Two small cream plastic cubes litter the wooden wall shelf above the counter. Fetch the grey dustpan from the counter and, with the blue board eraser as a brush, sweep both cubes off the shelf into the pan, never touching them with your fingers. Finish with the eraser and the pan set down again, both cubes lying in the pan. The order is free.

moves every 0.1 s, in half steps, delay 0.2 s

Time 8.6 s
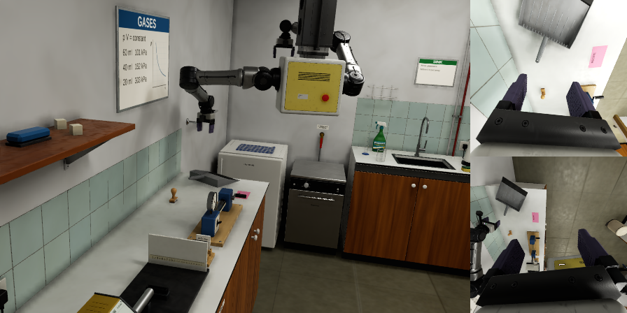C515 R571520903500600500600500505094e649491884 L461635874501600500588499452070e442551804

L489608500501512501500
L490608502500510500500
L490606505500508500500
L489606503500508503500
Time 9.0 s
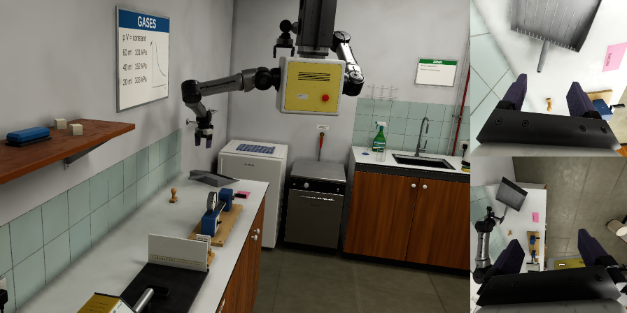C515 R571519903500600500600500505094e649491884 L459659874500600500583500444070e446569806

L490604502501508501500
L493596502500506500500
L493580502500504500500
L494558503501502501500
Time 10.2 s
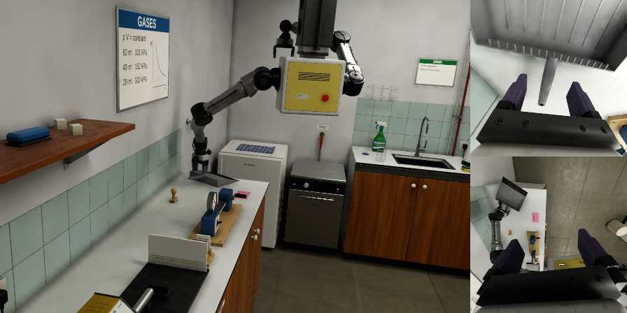C515 R571520903500600500600500505094e649491884 L455696875500600500578500437070e459596813

L500546500500502500494
L501548501500502500500
L501542501500502500494
L500532500
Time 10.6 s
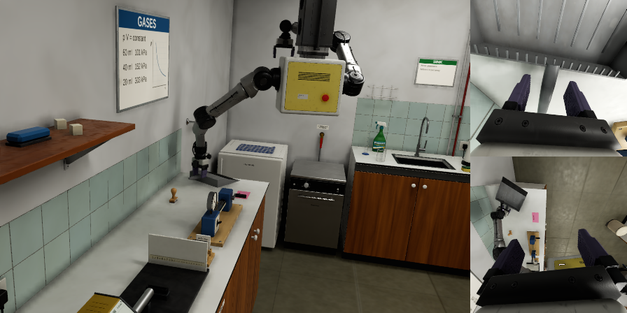C515 R571520903500600500600500505094e649491884 L456704875500600500577500436059e463601815

L501526499499500501496
L500514500
hold
hold
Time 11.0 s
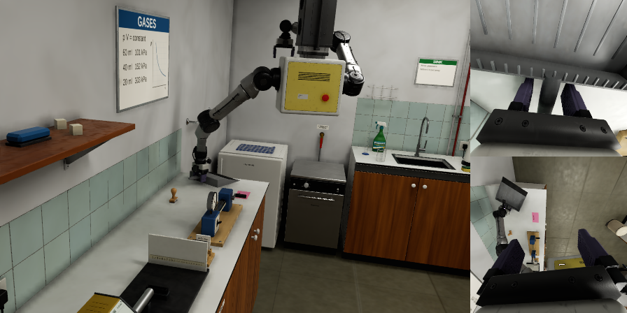C515 R571520903500600500600500505094e649491884 L456711875500600499576500435049e469606819

L500500500501500501494
hold
L500500500500500500494
hold
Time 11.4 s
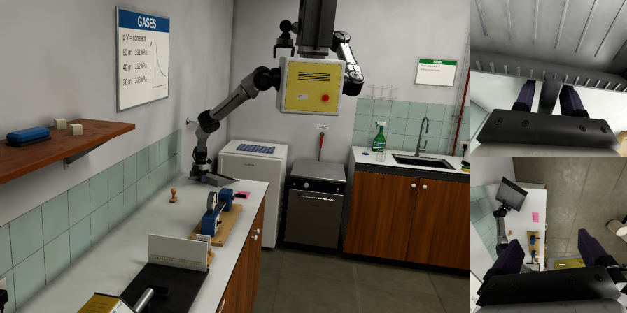C515 R571520903500600500600500505094e649491884 L456711875499600500576500435043e469607819

L500500500500500500494
L500500500
L500500500500500500494
hold
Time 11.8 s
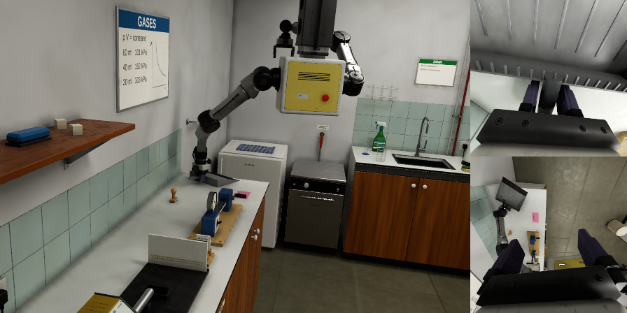C515 R571520903500600500600500505094e649491884 L456711875499600500576500435031e469607819

L500500500500500500494
hold
L500500500500500500494
hold
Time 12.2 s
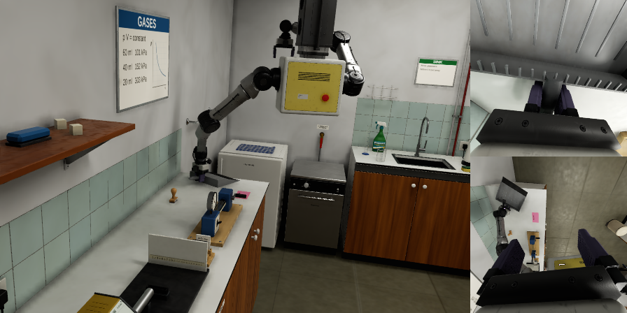C515 R571520903500600500600500505094e649491884 L456711875499600500576500435022e469607819

L500500500500500500494
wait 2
L500486500
L500470500
L500448503501500499500
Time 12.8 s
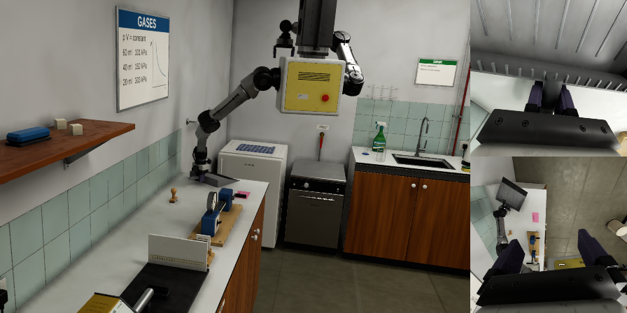C515 R571520903500600500600500505094e649491884 L456711875499600500576500435022e469607819

L503430503503502497500
L509412502503506497500
L514400502504508496500
L521394503504510496500
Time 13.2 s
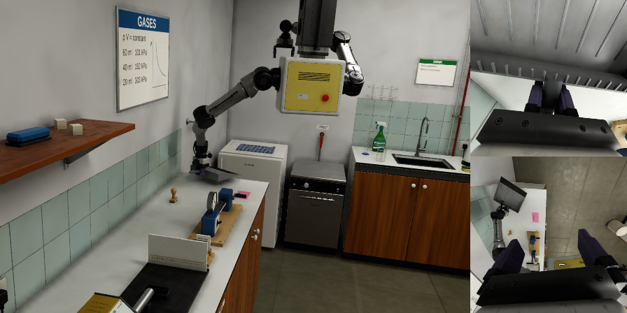C515 R571520903500600500600500505094e649491884 L456699875500600500575501434022e463600815

L524394506504512493500
L536398508504514493500
L550404511504518496500
L570420513503522497500
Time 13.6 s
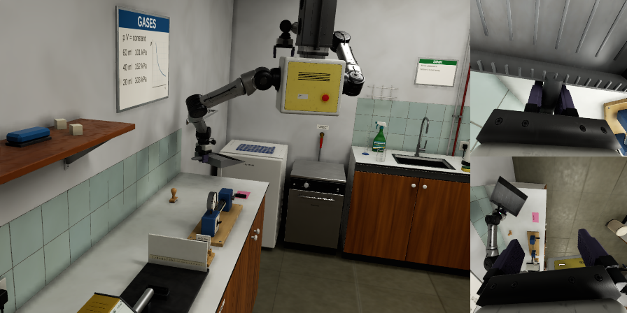C515 R571520903500600500600500505094e649491884 L461677876503600503570500428022e452585809

L584436515501526496500
L596454517501528496500
L601468520503528497500e512522525
L607478520501528499500e520534532
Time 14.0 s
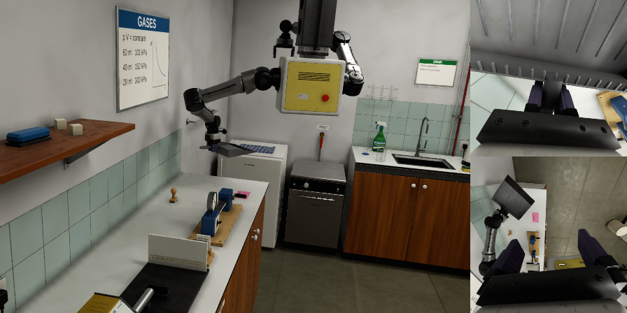C515 R571520903500600500600500505094e649491884 L476661879505600503557500418022e449577809

L607480520501530499500
L605480518500530497500
L603480519500528497500
L593482518501526499500
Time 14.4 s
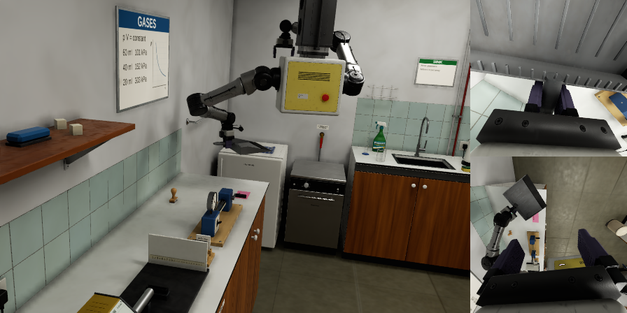C515 R571519903500600500600500505094e649491884 L498656883505600503537500407022e453584815

L580486514501522499500
L557490509500516497500
L538492506500510497500
L519496504
